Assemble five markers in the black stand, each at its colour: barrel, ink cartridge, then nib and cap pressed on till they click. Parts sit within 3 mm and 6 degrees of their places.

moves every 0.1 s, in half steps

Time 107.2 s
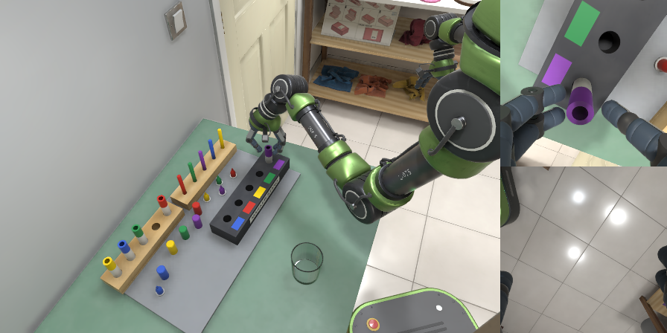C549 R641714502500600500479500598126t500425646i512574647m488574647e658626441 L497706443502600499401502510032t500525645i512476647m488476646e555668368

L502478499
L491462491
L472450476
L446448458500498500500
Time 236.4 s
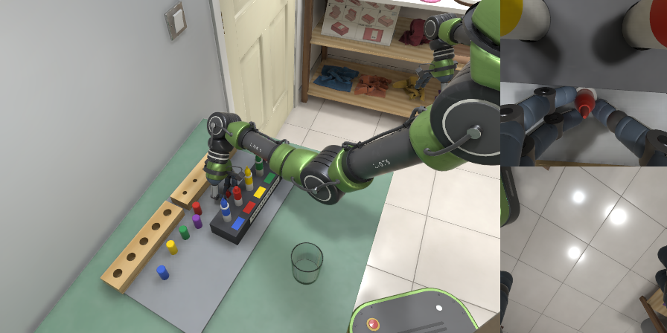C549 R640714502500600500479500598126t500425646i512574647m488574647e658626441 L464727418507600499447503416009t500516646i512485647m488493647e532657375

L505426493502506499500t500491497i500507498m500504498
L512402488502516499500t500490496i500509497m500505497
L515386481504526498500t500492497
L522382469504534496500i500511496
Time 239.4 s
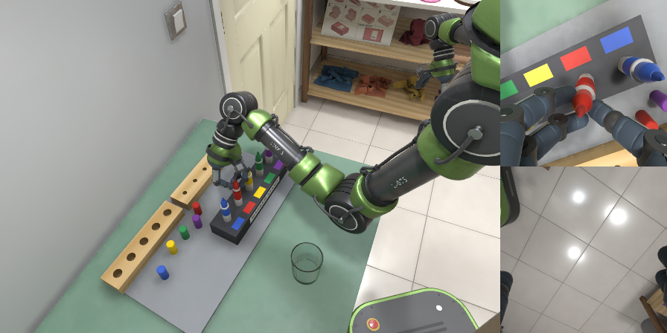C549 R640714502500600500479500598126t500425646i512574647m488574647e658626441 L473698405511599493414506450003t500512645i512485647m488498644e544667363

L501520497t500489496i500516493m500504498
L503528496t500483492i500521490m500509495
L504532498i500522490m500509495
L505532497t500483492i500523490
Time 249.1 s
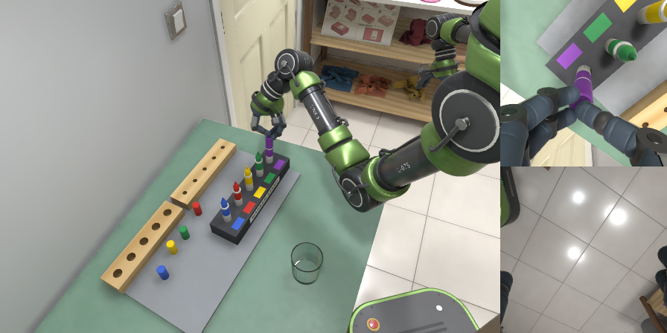C549 R641713501500600500479500598126t500425646i512574647m488574647e658625441 L499690443499600501402499483000t500502640i512488647m488487647e553665374

L496488491t500520505i500491499m500492499
L488476484t500520505i500488500m500488500
L468474467t500521504m500489500
L446474444t500514502m500494500
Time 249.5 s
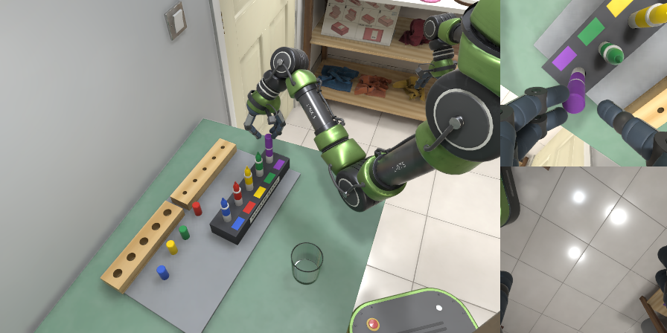C549 R640714502500600499479501598126t500425646i512574647m488574647e658626441 L495687440500600500402500483029t500524646i512478647m488477647e552665374

L424484424t500505500m500498500
L409494411t500499500
L399506405
L396512402
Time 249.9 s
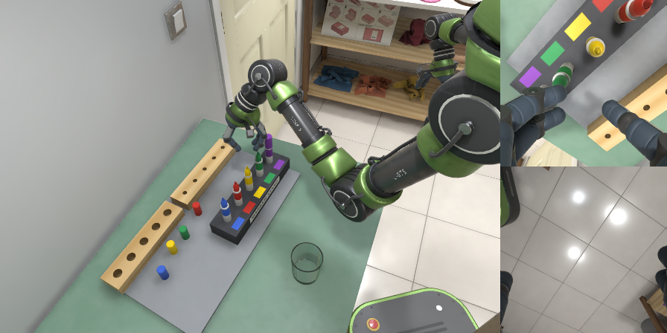C549 R641714502500600500479500598126t500425646i512574647m488574647e658626441 L481686427500600500402500483031t500525646i512477647m488476647e548666369

L396518402
L397524401
L398528403
L400534402
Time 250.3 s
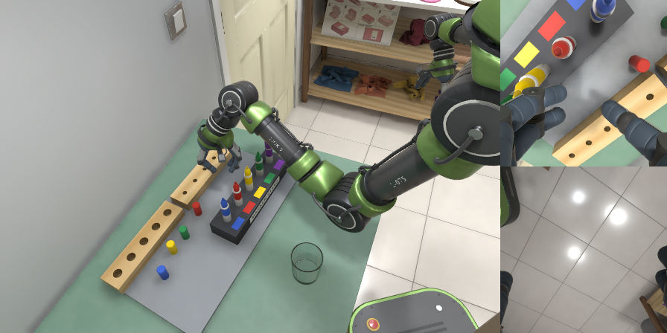C549 R640714502500600500479500598126t500425646i512574647m488574647e658626441 L464690411501600500402501483031t500525646i512477647m488476647e543666363

L401540404
L402548406
L405556408
L409566411
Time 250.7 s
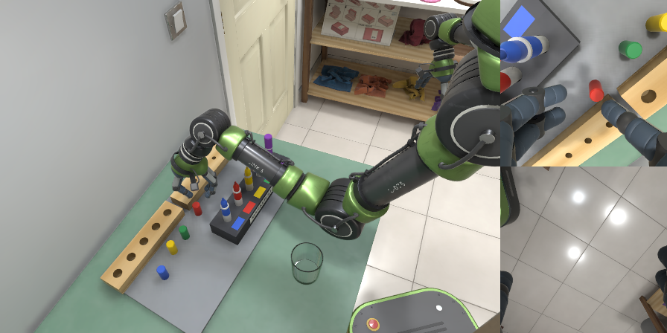C549 R640714502500600500479500598126t500425646i512574647m488574647e658626441 L447699396501600500402501483031t500525646i512477647m488476647e538666358

L418574420
L430578432
L447574448
L464562464
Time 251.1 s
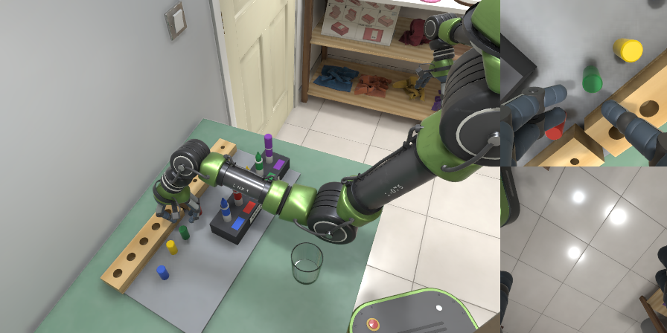C549 R640714502500600500479500598126t500425646i512574647m488574647e658626441 L436711386501600500402501483031t500525646i512477647m488476647e533664355

L480542478
hold
hold
hold
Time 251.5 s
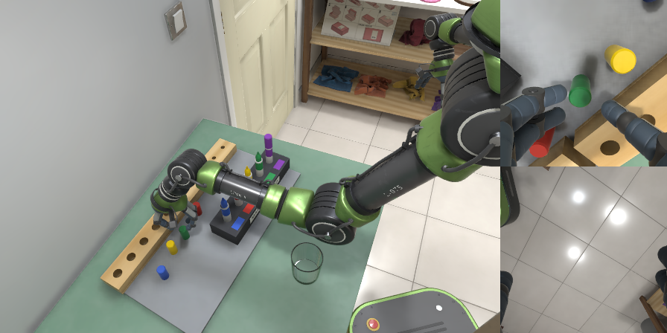C549 R640714502500600500479500598126t500425646i512574647m488574647e658626441 L434715384500600500402500483031t500525646i512477647m488476647e532664354

hold
hold
L502510499
L503522496
L503530496
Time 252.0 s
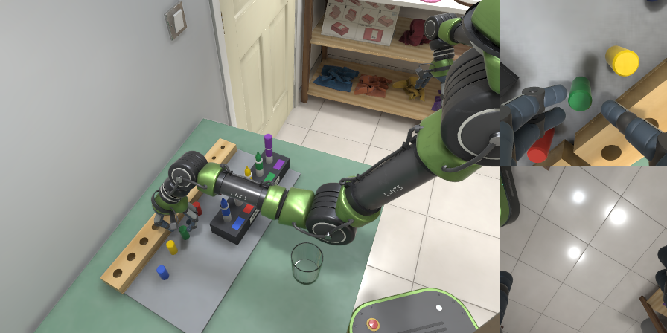C549 R640714502500600500479500598126t500425646i512574647m488574647e658626441 L434718384500600500402500483031t500525646i512477647m488476647e532664354

L503528496t500495500i500504500m500505500
L504520498t500494500i500505500
L502510499t500494500i500505500m500505500
Lt500494500i500505500m500506500
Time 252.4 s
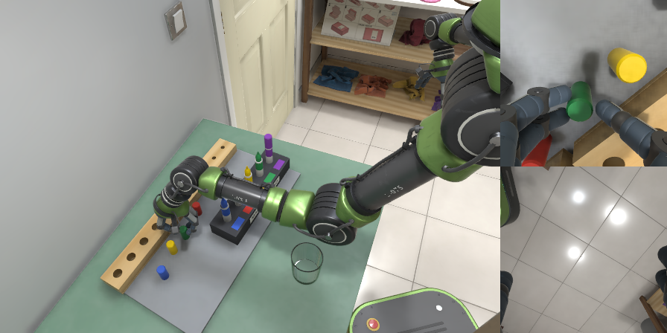C549 R640714502500600500479500598126t500425646i512574647m488574647e658626441 L434721384500600500402500483021t500519646i512481647m488481647e532664354

L502496499t500494500i500505500m500505500
L502484499t500494500i500505500m500506500
L504468500t500498499i500501499m500502499
L512444505t500495497i500503498m500504498
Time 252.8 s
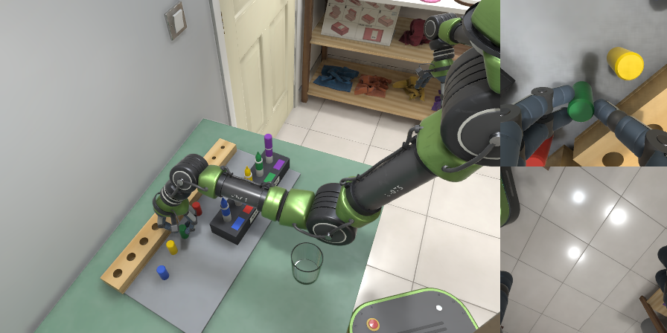C549 R640714502500600500479500598126t500425646i512574647m488574647e658626441 L434718384500600500402500483016t500517646i512483647m488484647e532664354

L520422513t500492496i500506498m500507497
L536406527t500490496i500507498m500508497
L554398540
L569400553501500497500m500508497
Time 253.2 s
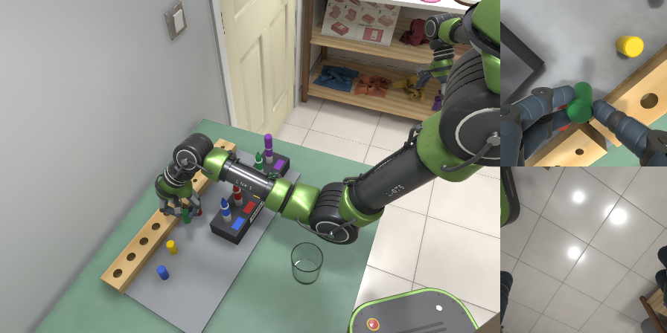C549 R640714502500600500479500598126t500425646i512574647m488574647e658626441 L440704389499600500402500483014t500515645i512484646m488484647e534665355

L580406563
L587416568t500492497
L592424573
L595432575
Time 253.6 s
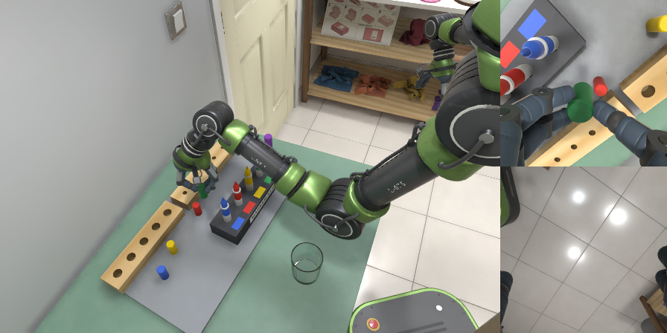C549 R640714502500600500479500598126t500425646i512574647m488574647e658626441 L453691400500600501402500483014t500515645i512484646m488484647e538666359

L599438578
L602446579500500496500
L603452581
L606460584
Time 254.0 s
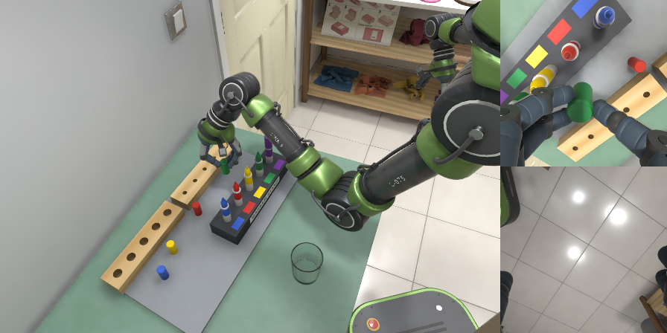C549 R640714502500600500479500598126t500425646i512574647m488574647e658626441 L469682413501600500402501483014t500515645i512484646m488484647e542666364

L606470584
L599484578
L588496570501500497500
L569506553
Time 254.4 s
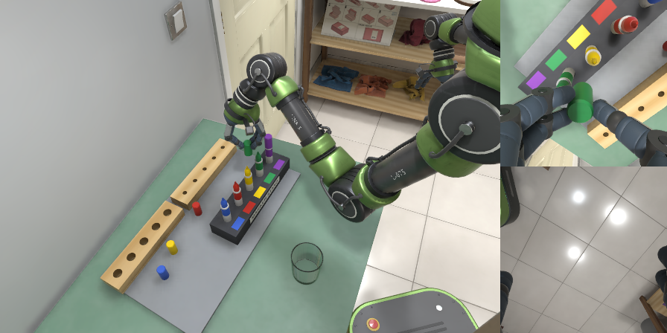C549 R641714502500600500479500598126t500425646i512574647m488574647e658626441 L485680426502600500402502483014t500515645i512484646m488484647e547666369

L549512536
L528510520
hold
hold
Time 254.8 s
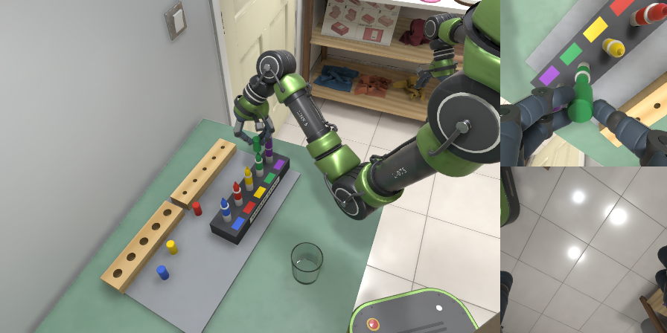C549 R641714502500600500479500598126t500425646i512574647m488574647e658626441 L489681430503600501402503483014t500515645i512484646m488484647e549666370

hold
hold
L503508496501500497500
L503518496
L503532496
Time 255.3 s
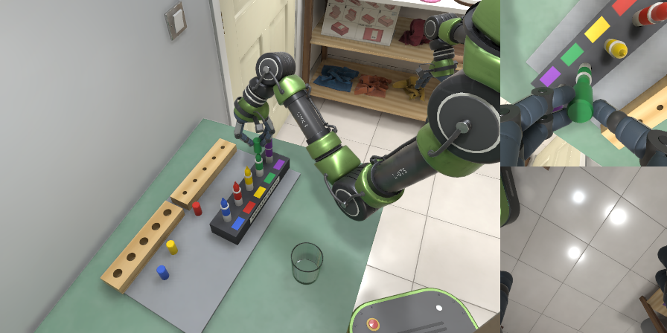C549 R641714502500600500479500598126t500425646i512574647m488574647e658626441 L490683430504600501402504483014t500515645i512484646m488484647e549666369

L502540499t500494498i500505498m500506498
L502546499t500498499i500502499m500502499
L502546499t500501500i500499500m500499500
L502534499t500502500i500498500m500498500
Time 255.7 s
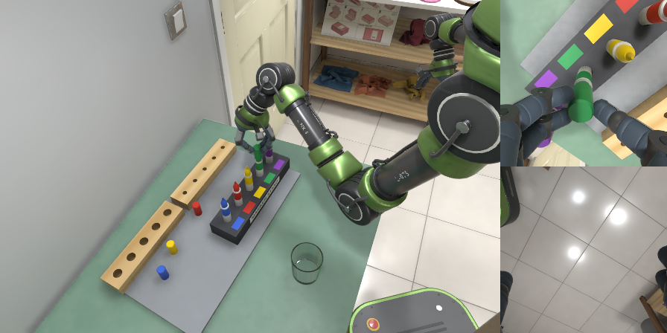C549 R641714502500600500479500598126t500425646i512574647m488574647e658626441 L490691430504600501402504483016t500517645i512483646m488483647e551667367

L502520499t500503500i500497500m500497500
Lt500504500i500496500m500496500
L502496499
L503482496500500504500t500503500i500498500
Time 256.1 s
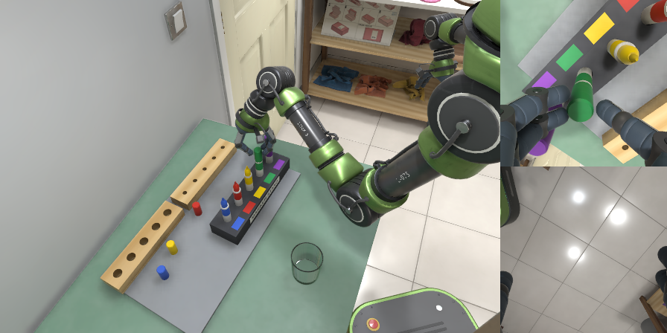C549 R641714502500600500479500598126t500425646i512574647m488574647e658626441 L490692430504600501402504483024t500520645i512479647m488479647e551668367

L504470498497500508500
L508468498497500508500
L513472500t500496500i500504500m500505500
L521482503i500505500
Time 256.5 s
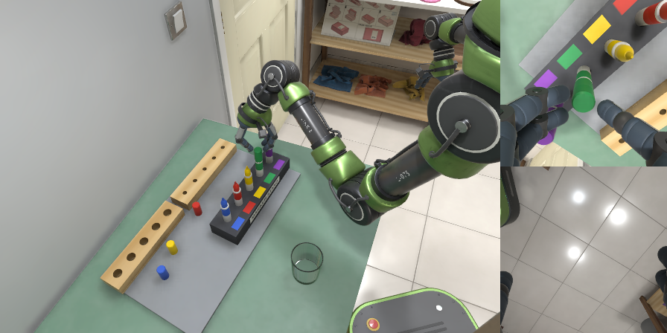C549 R641714502500600500479500598126t500425646i512574647m488574647e658626441 L491688430500600500402500483022t500520645i512480647m488481647e552667367

L526492503t500496500m500506500
L523504502t500496500i500505500m500506500
L513512500t500496500i500505500m500506500
L501522497t500496500i500505500m500506500
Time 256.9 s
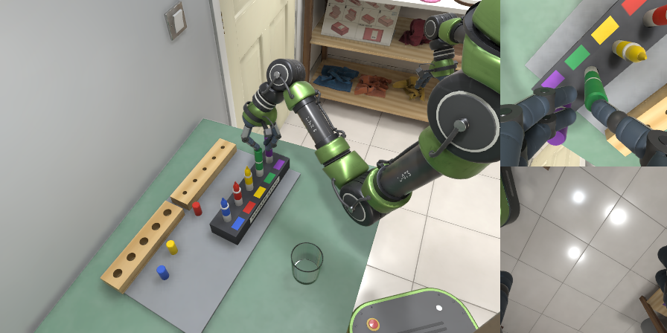C549 R641714502500600500479500598126t500425646i512574647m488574647e658626441 L494688431500600500402500483011t500515645i512486647m488487647e553668367

L490530494t500496500i500505500m500506500
L485538492t500497501i500505500m500506500
L485542492t500499502i500505500m500506500
L490542494t500501503i500505500
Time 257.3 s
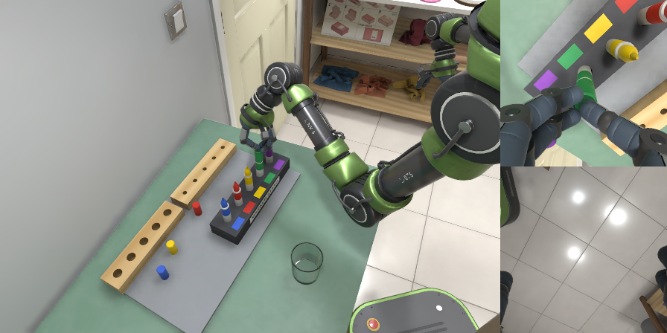C549 R641713501500600500479500598126t500425646i512574647m488574647e658626441 L491689430498600501402498483000t500505642i512491647m488490648e553668367

Lt500502504i500502500m500503499
Li500501499
Lt500503504m500504498
Lt500503504
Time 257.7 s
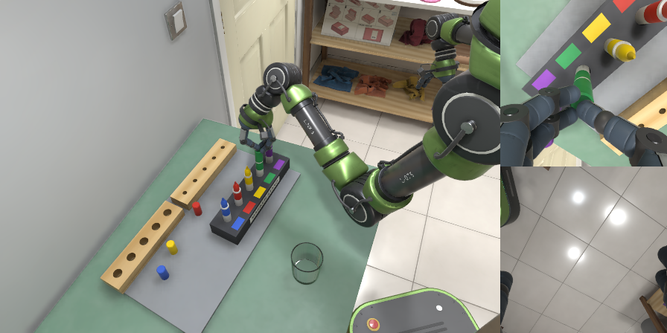C549 R641713501500600500479500598126t500425646i512574647m488574647e658625441 L491689430498600501402498483000t500502642i512488648m488488649e552668367

Lt500503504
L503526496t500518505i500495499m500495498
L503506496t500528504i500487498m500487497
L498490492t500532504i500485498m500485497
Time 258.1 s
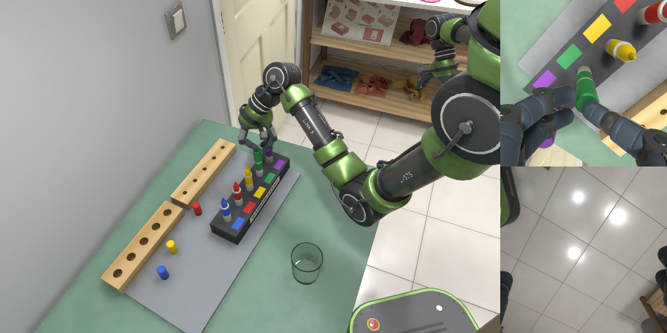C549 R641714501500600500479500598126t500425646i512574647m488574647e658626441 L491689430499600500402499483014t500513643i512481646m488481646e552668367

L490480485t500532504i500491500m500490499
L469474469t500524502m500497500
L446474446t500501501i500501501m500501501
L425482426t500491500m500502501
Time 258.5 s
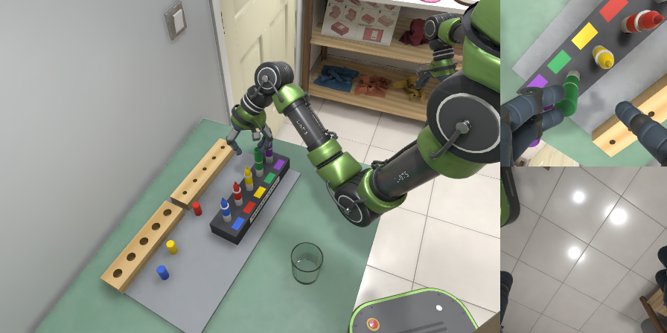C549 R640714502500600500479500598126t500425646i512574647m488574647e658626441 L485686425500600500402500483043t500536646i512475647m488475646e551668366

L410494413t500488500
L400506407t500499499i500502500m500502500
L397514404t500497499i500505499m500505499
L397520404501500502500i500501500m500501500
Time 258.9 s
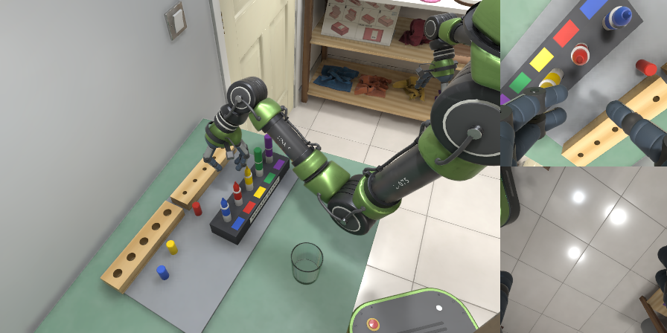C549 R640714502500600500479500598126t500425646i512574647m488574647e658626441 L469687410501600500402501483033t500529645i512479646m488479646e546668362

L397524404t500493499i500503499m500503499
L399528405t500491498i500504499m500504499
L399534405t500498500i500498500m500498500
L402540406t500501501m500497501
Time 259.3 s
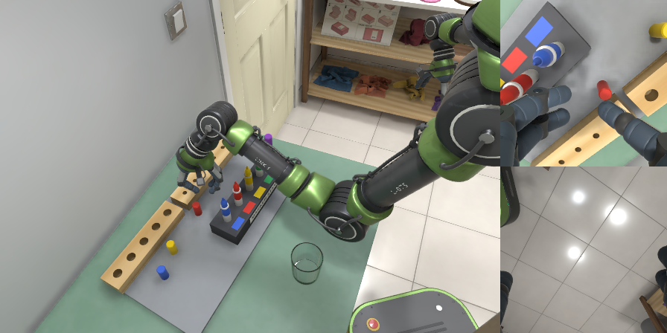C549 R640714502500600500479500598126t500425646i512574647m488574647e658626441 L452692395500600500401500483025t500522644i512480646m488480646e540667358

L403548408m500496501
L405556411
L411566415
L419572422
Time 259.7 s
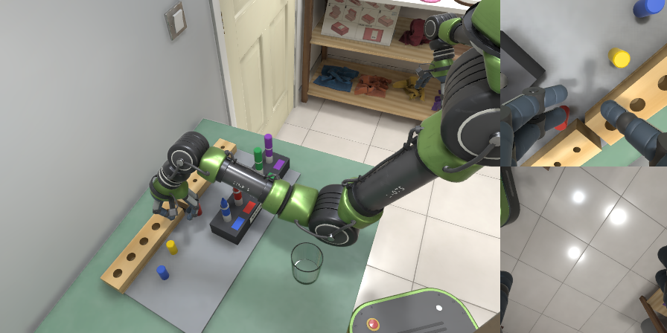C549 R640714502500600500479500598126t500425646i512574647m488574647e658626441 L436702381501600500401501483030t500524645i512477646m488477646e533665354

L431578434
L448574450
L465560466
L480542478
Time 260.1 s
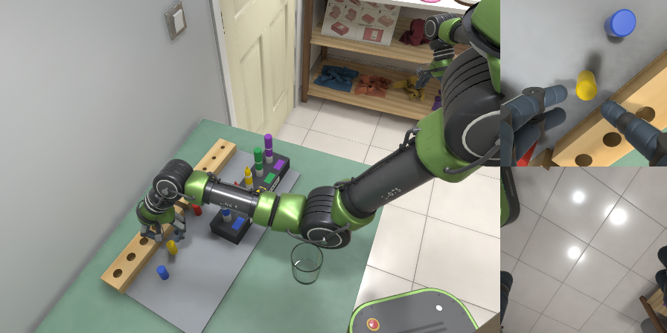C549 R640714502500600500479500598126t500425646i512574647m488574647e658626441 L428713373500600500402500483030t500524645i512477646m488477646e528663352

hold
hold
hold
hold
L504512498
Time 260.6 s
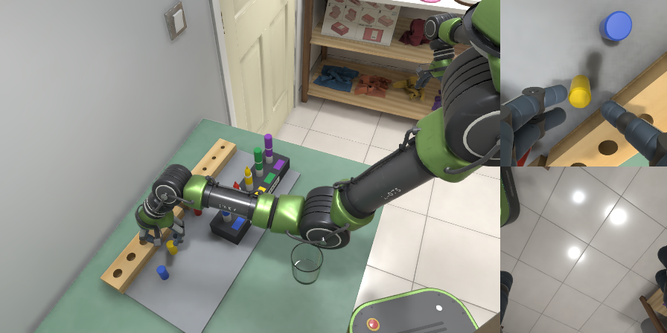C549 R640714502500600500479500598126t500425646i512574647m488574647e658626441 L427715372500600500402500483030t500524645i512477646m488477646e527662351

L504522498
L504530498
L504528498t500496500i500503500m500504500
L504520498i500504500m500505500
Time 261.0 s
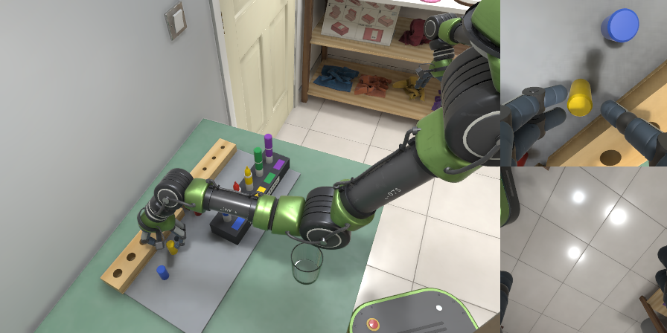C549 R640714502500600500479500598126t500425646i512574647m488574647e658626441 L427720372500600500401500483029t500524645i512477646m488477646e528662351

Lt500495500i500504500
L502502499t500495500i500504500m500505500
L502496499t500496500i500504500m500505500
L502484499t500495500i500504500m500505500
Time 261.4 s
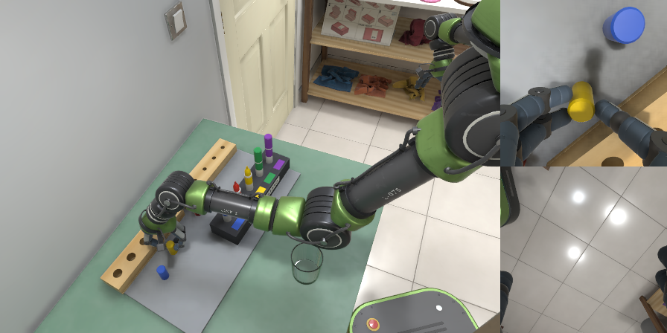C549 R640714502500600500479500598126t500425646i512574647m488574647e658626441 L427721372500600500402500483018t500518645i512482646m488483647e528662351

L504468500t500501500i500504500m500501500
L509446505t500501500i500501500m500499500
L520424513t500496499i500502500m500503499
L535406525t500491497i500503499m500506498
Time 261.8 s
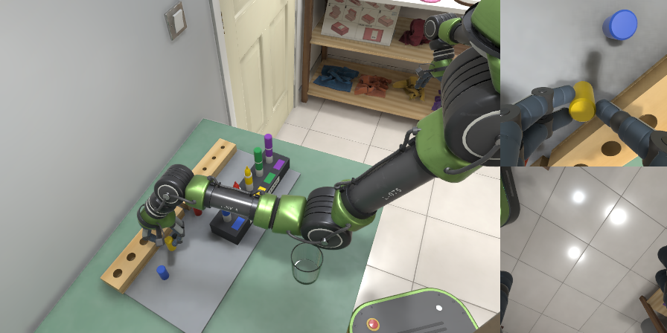C549 R640714502500600500479500598126t500425646i512574647m488574647e658626441 L428714373500600500402500483017t500518646i512484647m488484647e528663351

L553398539501500497500t500493498i500502499m500505499
L568400551i500504498m500505498
L579406559t500494498i500505498m500506498
L586414565t500493498i500506498m500507498
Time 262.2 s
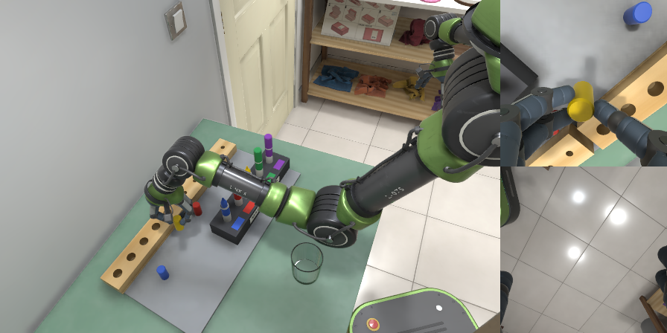C549 R641714502500600500479500598126t500425646i512574647m488574647e658626441 L437698381500600500402500483015t500516645i512484646m488484647e533665353

L592422568t500492497i500506498m500507498
L596432573501500497500m500508497
L598438576i500507498
L601446577
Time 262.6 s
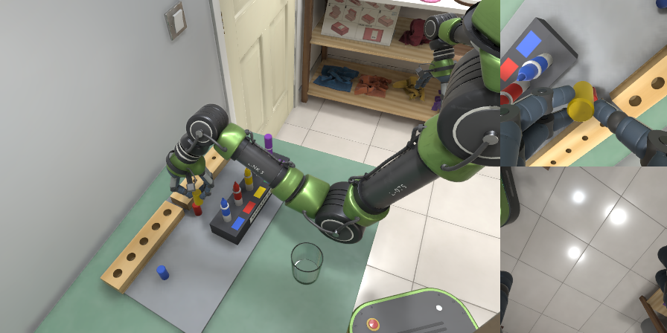C549 R640714502500600500479500598126t500425646i512574647m488574647e658626441 L452687392500600501402501483014t500516645i512484646m488485647e538666357

L604452580500500496500
L605460582
L605470582
L598484576
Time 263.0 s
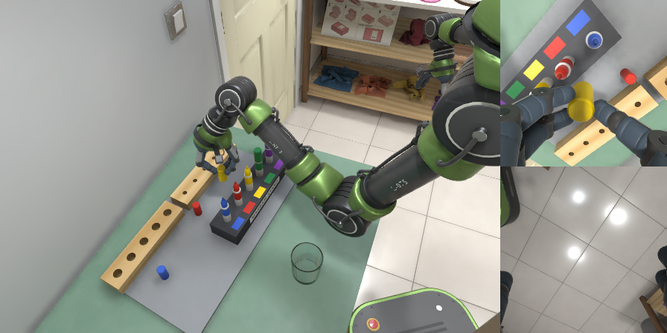C549 R640714502500600500479500598126t500425646i512574647m488574647e658626441 L468680406502600500402502483014t500516645i512484646m488485646e543667361

L588496566
L567506549
L548512534501500497500
L528510520
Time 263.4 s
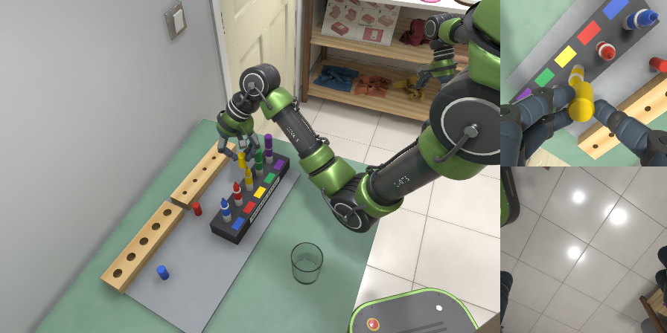C549 R641714502500600500479500598126t500425646i512574647m488574647e658626441 L480681415502600500402502483014t500516645i512484646m488485646e548668363

hold
hold
hold
hold
L502506499
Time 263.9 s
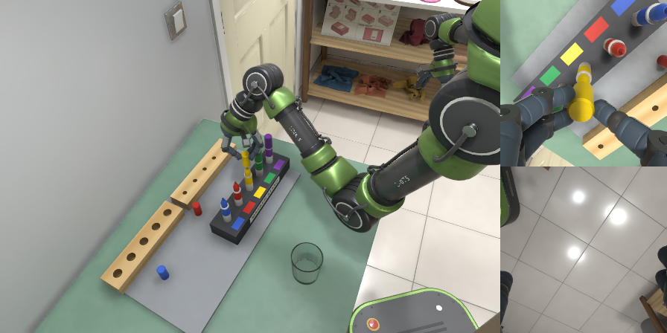C549 R640714502500600500479500598126t500425646i512574647m488574647e658626441 L482682417503600501402503483014t500516645i512484646m488485646e548668364

L502516499499500498500
L504530498
L504540498t500494498i500505498m500505498
L504546498t500498499i500502499m500502499
